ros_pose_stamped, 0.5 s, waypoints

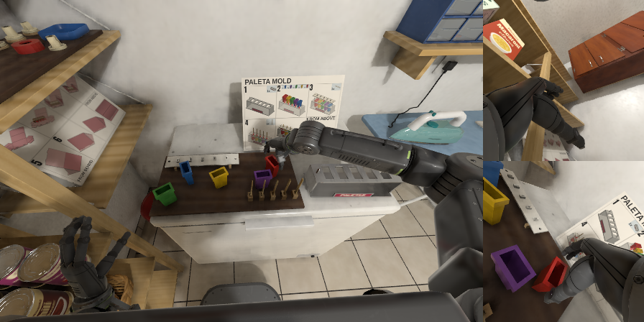R 530 -141 105, 0 0 -100, 90 43 0, 73, tips 13 -4 105, 20 82 105, 5 82 105, -8 34 56, -18 33 50. L 263 270 214, 99 -15 6, 1 -30 -95, 81, tips 13 10 103, 18 -89 104, 3 -90 105, -11 -90 102, -24 -88 86. Base. Head -3 50. Camera 128 -4 588, 64 -3 -77, -5 -100 0
right_pose: {position: {x: 0.5297, y: -0.1412, z: 0.1053}, orientation: {x: 0.534, y: 0.846, z: 0.000, w: 0.000}}
right_gripper: {position: 0.0731}
right_thumb: {thumb_x: 0.0127, thumb_y: -0.0036, thumb_z: 0.1046}
right_index: {index_x: 0.0199, index_y: 0.0820, index_z: 0.1052}
right_middle: {middle_x: 0.0054, middle_y: 0.0822, middle_z: 0.1052}
right_ring: {ring_x: -0.0084, ring_y: 0.0336, ring_z: 0.0556}
right_little: {little_x: -0.0180, little_y: 0.0328, little_z: 0.0501}
left_pose: {position: {x: 0.2629, y: 0.2697, z: 0.2145}, orientation: {x: -0.520, y: 0.449, z: -0.616, w: 0.386}}
left_gripper: {position: 0.0806}
left_thumb: {thumb_x: 0.0126, thumb_y: 0.0104, thumb_z: 0.1033}
left_index: {index_x: 0.0177, index_y: -0.0891, index_z: 0.1042}
left_middle: {middle_x: 0.0033, middle_y: -0.0896, middle_z: 0.1052}
left_ring: {ring_x: -0.0105, ring_y: -0.0901, ring_z: 0.1021}
left_little: {little_x: -0.0236, little_y: -0.0879, little_z: 0.0857}
base: {forward: 0.0000, left: 0.0000, turn_left: 0.000}
head: {pan: -0.050, tilt: 0.880}

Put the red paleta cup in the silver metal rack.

right_pose: {position: {x: 0.5299, y: -0.1412, z: 0.0922}, orientation: {x: 0.534, y: 0.846, z: 0.000, w: 0.000}}
right_gripper: {position: 0.0412}
right_thumb: {thumb_x: 0.0127, thumb_y: 0.0139, thumb_z: 0.1046}
right_index: {index_x: 0.0200, index_y: 0.0670, index_z: 0.1052}
right_middle: {middle_x: 0.0054, middle_y: 0.0686, middle_z: 0.1044}
right_ring: {ring_x: -0.0084, ring_y: 0.0336, ring_z: 0.0536}
right_little: {little_x: -0.0180, little_y: 0.0328, little_z: 0.0481}
left_pose: {position: {x: 0.2630, y: 0.2697, z: 0.2143}, orientation: {x: -0.520, y: 0.449, z: -0.616, w: 0.386}}
left_thumb: {thumb_x: 0.0127, thumb_y: 0.0103, thumb_z: 0.1033}
left_index: {index_x: 0.0177, index_y: -0.0890, index_z: 0.1043}
left_middle: {middle_x: 0.0033, middle_y: -0.0895, middle_z: 0.1053}
head: {pan: -0.047, tilt: 0.880}
